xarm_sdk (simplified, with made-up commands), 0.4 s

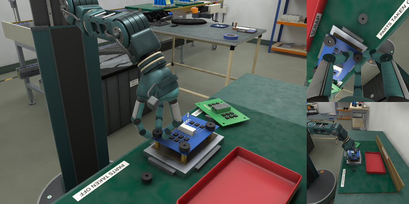R 485 101 85, 1 0 -100, -89 -45 -1, 31, tips 0 -23 152, 21 12 152, -21 12 152. Base. Camera 944 -140 428, -80 40 -46, 45 90 0
arm.set_servo_cartesian([485.0, 100.5, 85.2, -179.7, 0.0, -63.1])
arm.set_gripper_position(177)
arm.move_thumb(0.0, -22.7, 152.5)
arm.move_index(20.9, 12.1, 152.0)
arm.move_middle(-20.9, 12.1, 152.1)
base.move(0.0, 0.0, 0.0)

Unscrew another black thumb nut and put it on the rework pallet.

arm.set_servo_cartesian([485.4, 100.8, 84.6, -179.7, -0.1, -63.1])
arm.set_gripper_position(122)
arm.move_thumb(0.0, -17.7, 152.5)
arm.move_index(16.6, 9.3, 152.0)
arm.move_middle(-16.3, 9.2, 152.1)
